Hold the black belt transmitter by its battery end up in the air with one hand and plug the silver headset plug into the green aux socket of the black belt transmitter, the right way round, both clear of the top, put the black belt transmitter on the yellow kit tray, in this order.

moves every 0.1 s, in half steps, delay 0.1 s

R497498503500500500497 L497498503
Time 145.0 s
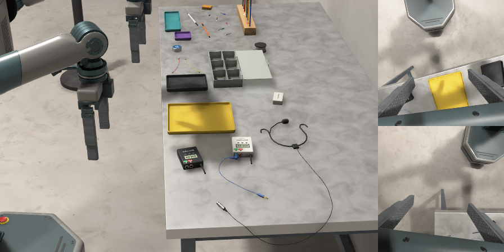C531 R442708571500600500508500600128e364657542 L458709703500600500508500600128e442654786

R505502504500502500500 L501502498497496501500
R515508505498506499494 L503510491494490504497
R531520508499512497500 L512522479489478509500
R547530512497518497492 L518534466485468514497
R565542514498524495500 L526544456479456518500
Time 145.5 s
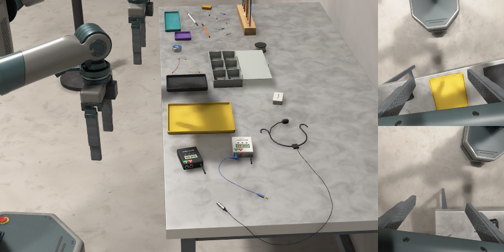C531 R446711572501600500513500599110e367657543 L459712700496600495499504600122e443657785

R579552516498528495492 L531552445474448521497
R589560518496532494500 L536558438471442524500
R595564520496534494491e580500538 L539562435469440523497
R597566520496536492500 L542562434468438525500
R597566520496536492492 L542562434468438525497
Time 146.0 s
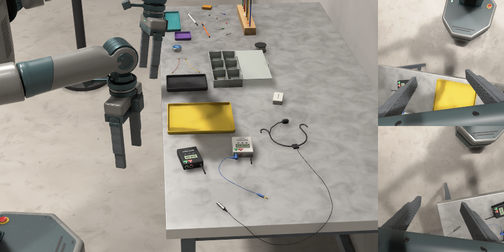C531 R461721574502600497531502595093e377657548 L466722689487596477465517592116e445667785

R597564520496536492500 L544560435468438525500
R597566519494536492491 L544560433468438525497
R599566519494536492500 L546560433468436525500
R598566521494536492492 L546560433468436525497
R598564521496536492500e590528569 L548558434468436525500e499572497
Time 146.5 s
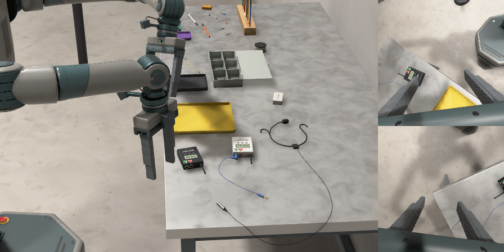C531 R483736578505600493556503583068e397661559 L475735675486585450424524561107e446685785

R597564520496536492492e590530575 L548558434468436525497e495572496
R597564519496536492500 L550558435468436525500
R597564519494536492491 L549558437468438525497
R597566519494536492500 L551558437469438523500
R597564520494534492495 L552558440469438523500
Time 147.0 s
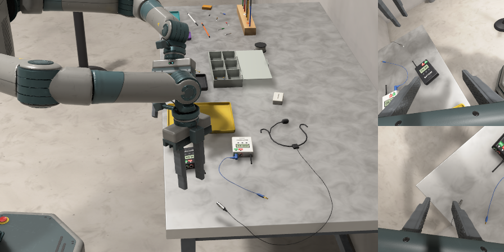C531 R502749581507599489574502567051e414668574 L485747661498571430403516519101e445698783

R589560518494532492500 L549554443471440522500
R579552516496528492497 L543548449472446520497
R563540513496524492500 L536538457477454518500
R549530511496518494500 L528528467481464512500
R531518508498512495500 L518518479487476508500
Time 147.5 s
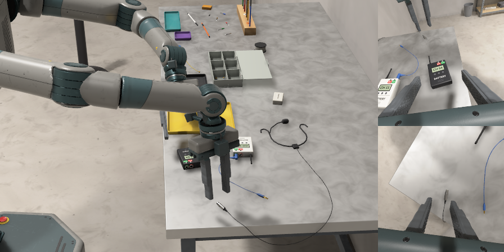C531 R517759584508599486586501552043e427678593 L494757652515560421402502483098e444708780

R515510505
R503502503499504497500
hold
hold
hold
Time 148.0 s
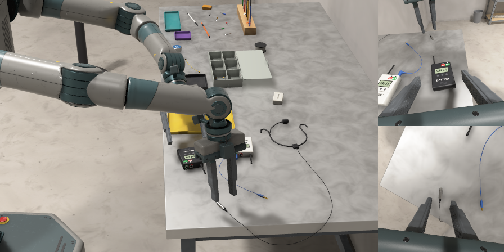C531 R520761584508598485587500549043e429681597 L496758650519557420403500477098e443710779

hold
hold
R495494502
R492494504 L495494502
hold
R492494504
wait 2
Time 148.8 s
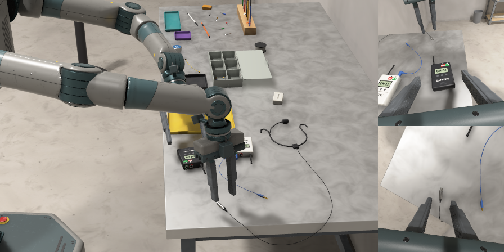C531 R519761585508598485587500549043e429680596 L495758650519557420403500477098e443710779

hold
R494510498500496500460 L499510496500498500495
R493524496500492500460 L500522487500498500489
R494538492500488500461 L501536477500496500500
R494540492500488500500 L501542473500496500495
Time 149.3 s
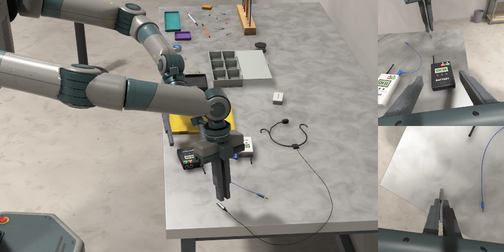C531 R519764584509598485586500552000e428682595 L496761648519557420403500476087e443712777

R496532494 L503544473
R496522499 L501540477500496500500
R499512504 L501526485
R504504508 L500512494501498498460
R507500511 L498504499501500498460
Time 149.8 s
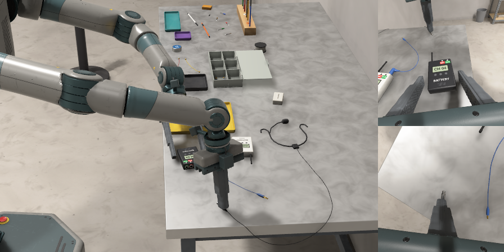C531 R519768583509599485584500555000e429685597 L497768644521557421403500474061e443715772

R508500513 L497502501500500500460
R507492511 L497502501500500500490
R502484507 L497502501500500500490
R495482502 L497502501500500500490
R491482501500500500532 L497500501
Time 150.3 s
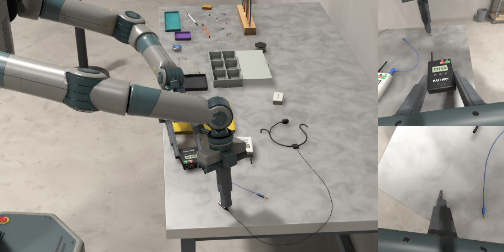C531 R521767584509599485584500555000e431686600 L497768644521557421403500474061e443715772

R489488501 L497486501
L497468501
R491494501 L496438501500498500500
L496410501500494500500
L491396501500484500500
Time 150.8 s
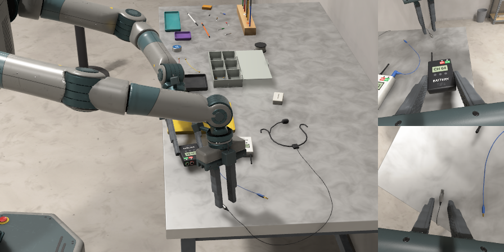C531 R521766584509599486584500555032e430684598 L497761644522558421404500473061e444711773

L489400501500476500500
L487420500498476499500
L490440499498480499500e506474502
L494462500498486499500e503488499
Le503490497
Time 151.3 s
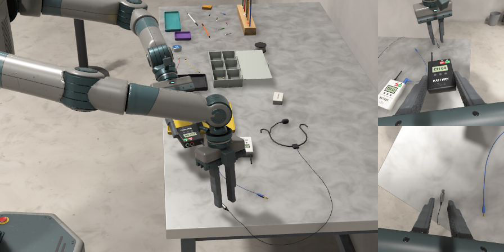C531 R520766584509599486584500555032e430684598 L495746644532558425408500460061e446703775

hold
hold
hold
hold
R495506502497500497494
R495514502497500497492
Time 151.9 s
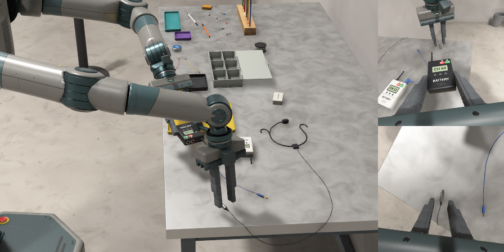C531 R520766584509598485584500555027e429684598 L495746644533558425409500459061e446702775

R495522502497500497500
R495522502
hold
hold
hold
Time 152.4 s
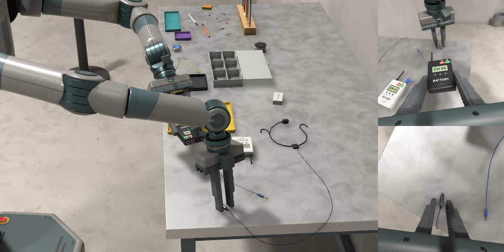C531 R520770584510598484584500555024e429686597 L495746644533558425409500459061e446702775

R495498502498500499476
hold
hold
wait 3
R496492501
R495476502
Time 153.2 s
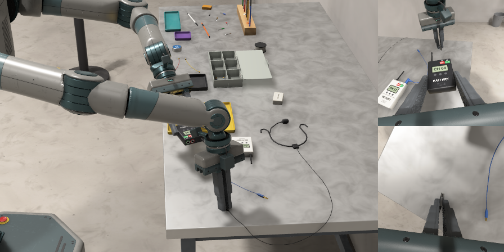C531 R520770584511598484584500555008e429686597 L495746644533558425409500459061e446702775

R494454506
R480430527499504504500
R464416551496510507500
R448412577494514513500
R436418594491518514500e503428516
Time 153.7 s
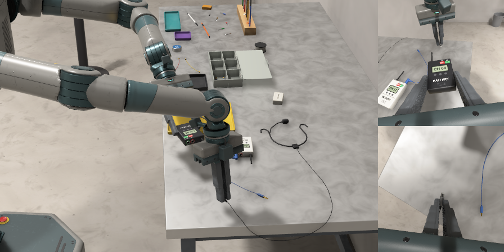C531 R518761588509598482585502552008e427677594 L495746643533558425409500459061e446702775

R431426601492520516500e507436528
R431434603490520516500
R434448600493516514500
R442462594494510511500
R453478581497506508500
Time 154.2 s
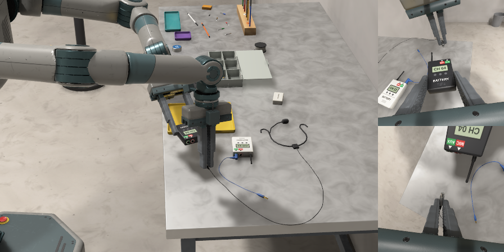C531 R506748607498597476590513542008e428665597 L495746644533558425409500459061e446702775

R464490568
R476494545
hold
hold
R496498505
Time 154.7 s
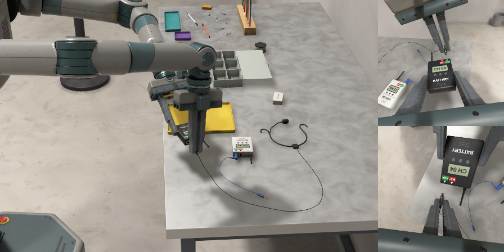C531 R501746617494597475590515540008e428663598 L495746644533558425409500459061e446702775

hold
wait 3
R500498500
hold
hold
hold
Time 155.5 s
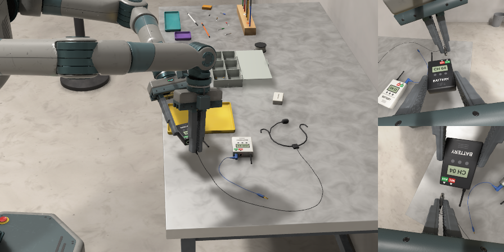C531 R501746617494597476590515540008e428663599 L495746644533558425409500459061e446702775

hold
R496498505498500493500
R492498510496498488500
R490498516494498481500
R487498519493498478500
R488496521496500482500
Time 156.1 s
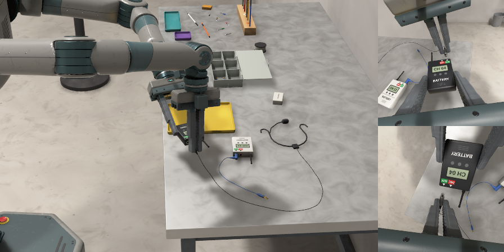C531 R500746619501596473591510540008e426660596 L495746644533558425409500459061e446702775

R488496521
R489498520
R492498516500500500500
R492498516
R490498516
